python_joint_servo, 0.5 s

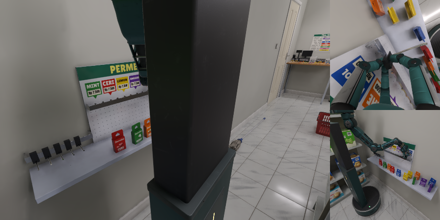R joints 55 34 81 -3 -59 -164, 440 -490 271, 27 -17 -95, -35 90 -26, 7, tips 0 -5 153, 19 11 152, -7 4 152. Torso joints 843. Base. Camera -264 277 508, 61 -70 -38, -76 -65 -3
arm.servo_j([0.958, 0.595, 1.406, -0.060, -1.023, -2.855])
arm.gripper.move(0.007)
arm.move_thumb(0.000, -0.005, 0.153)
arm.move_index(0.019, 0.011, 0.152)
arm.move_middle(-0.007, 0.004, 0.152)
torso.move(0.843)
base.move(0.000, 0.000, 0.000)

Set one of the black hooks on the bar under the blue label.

arm.servo_j([0.951, 0.630, 1.339, -0.068, -0.992, -2.845])
arm.gripper.move(0.000)
arm.move_thumb(0.000, 0.008, 0.145)
arm.move_index(0.004, 0.003, 0.144)
arm.move_middle(0.008, -0.004, 0.143)
